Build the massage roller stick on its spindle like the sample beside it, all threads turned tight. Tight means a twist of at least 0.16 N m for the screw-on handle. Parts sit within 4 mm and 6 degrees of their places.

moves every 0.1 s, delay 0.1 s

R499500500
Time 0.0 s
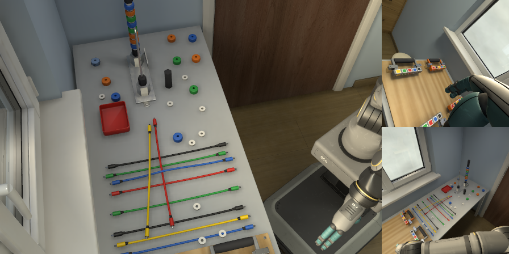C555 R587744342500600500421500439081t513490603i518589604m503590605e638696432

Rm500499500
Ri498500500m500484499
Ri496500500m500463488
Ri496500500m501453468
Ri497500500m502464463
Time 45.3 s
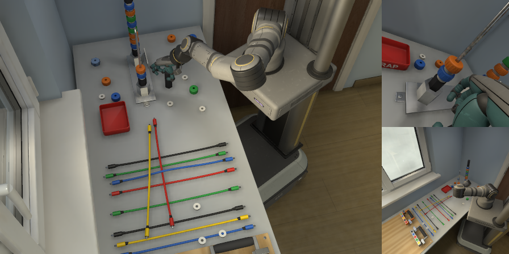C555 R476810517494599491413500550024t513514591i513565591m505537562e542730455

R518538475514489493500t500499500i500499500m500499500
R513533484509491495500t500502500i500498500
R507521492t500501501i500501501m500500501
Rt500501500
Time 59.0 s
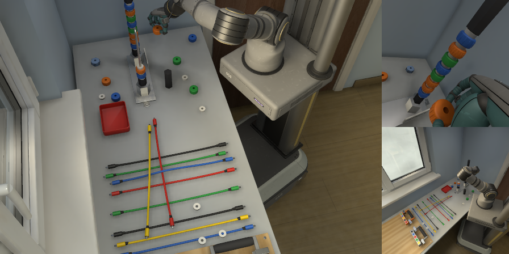C555 R470776549487598488429500571017t514518591i514558592m505537553e528705474

R481444469500496500500e524500484
R479444470500495499500e515503489
R477445470500495499500e509502493
R477451465500493500500e507502495
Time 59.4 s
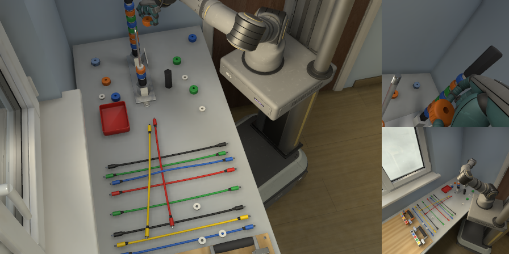C555 R463755537488599488425500567017t514518591i514558592m505538553e538703468

R478462461499491500500e507501496
R483485465499492500500
R489505474500494500500
R495511486
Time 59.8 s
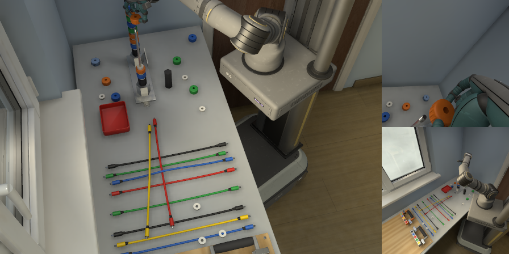C555 R455744524490599486419500559017t514518591i514558592m505538552e541704466

R498507495
R500502500499500500500
hold
hold
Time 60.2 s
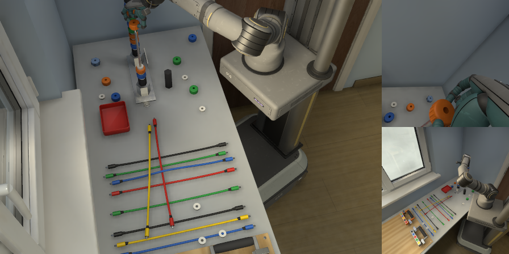C555 R455746522490598486418500558017t514518591i514558592m505538553e542705465

hold
R499500500
R499501500
R499503500
R499504500
R499505500
R499506500
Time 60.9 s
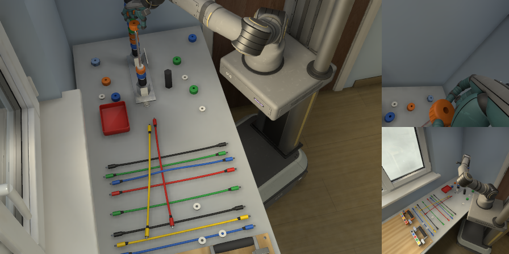C555 R454747522490598486418500558017t514518591i514558592m505538552e542705465

R500508500
R500510500
R500514500
R500514500496500503500
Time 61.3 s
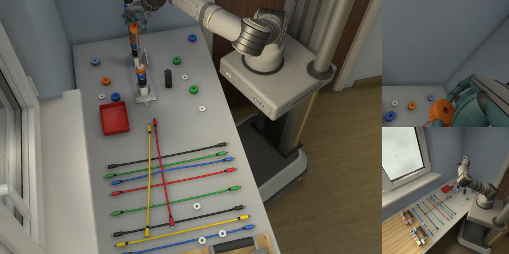C555 R455750522490598486418500558017t514518591i514558592m505538552e542705465

R500509501489500508500
R500503501484500512500e504479514
R500500501481500514500
R500501501485501510500
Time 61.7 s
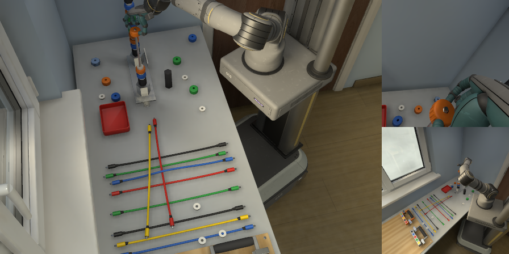C555 R454754521482595474418500558017t514518591i514558592m505538552e543701468

R500503501493500504500
R499512500500500500500
R499525499502500499500
R499540500e487509499
